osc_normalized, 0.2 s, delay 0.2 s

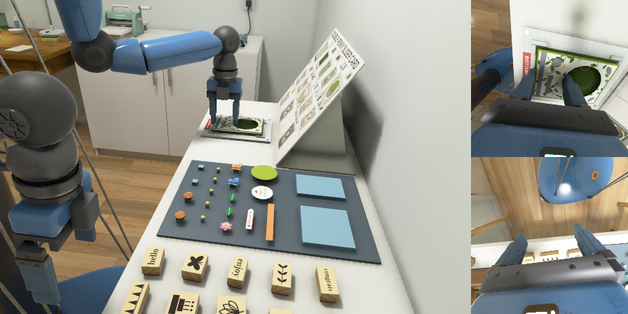R 230 -216 869, -8 0 -100, 0 100 0, 94. L 396 365 827, 0 0 -100, 100 -8 0, 55. Base. Camera 461 -508 1226, -3 86 -52, 100 6 4

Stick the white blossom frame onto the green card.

[0.000, 0.000, 0.000, 0.000, 0.000, 0.000, -1.00, 0.000, 0.000, -0.017, 0.000, 0.000, 0.000, -0.03, 0.000, 0.000, 0.000]
